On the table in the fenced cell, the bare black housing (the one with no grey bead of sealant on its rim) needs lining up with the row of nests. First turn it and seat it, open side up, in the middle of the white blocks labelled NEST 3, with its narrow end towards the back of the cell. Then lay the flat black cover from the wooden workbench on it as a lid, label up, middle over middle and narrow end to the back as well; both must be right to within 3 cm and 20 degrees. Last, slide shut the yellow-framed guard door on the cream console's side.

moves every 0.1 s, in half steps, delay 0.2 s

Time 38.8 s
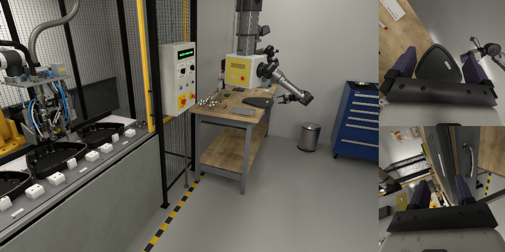C524 R725686816417525550520597486052e742650716 L720603861546587519539500408094e644586908

R490536503518486528500
R493530502513488522500
R494522500509492516500
hold
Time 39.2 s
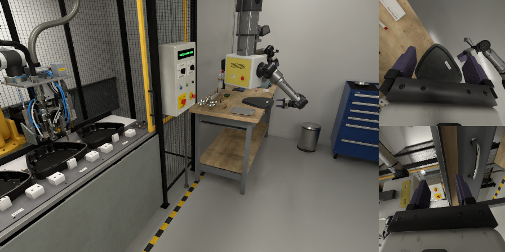C524 R723693816410503544503600498052e737659725 L720603861546587519539500408094e644586908

hold
R502500501500500500500
hold
hold
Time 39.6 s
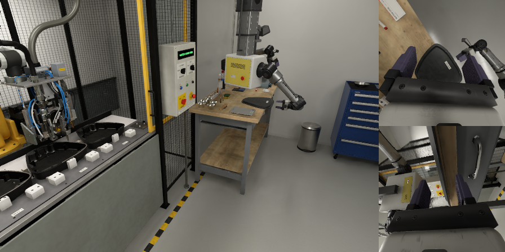C524 R723693816410501543501600499052e736660727 L720603860546587519539500408094e644586908

R479498510
R458498521500498500500
R445498527
R445498529
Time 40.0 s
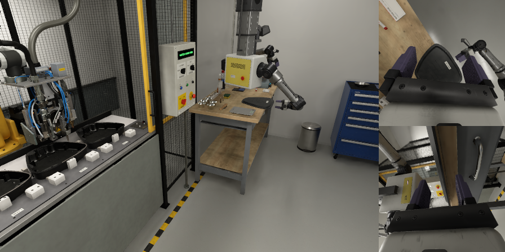C524 R719693818410501543500600499052e735661728 L720603860546587519539500408094e644586908

R451498524
R459498519
R474498512
hold
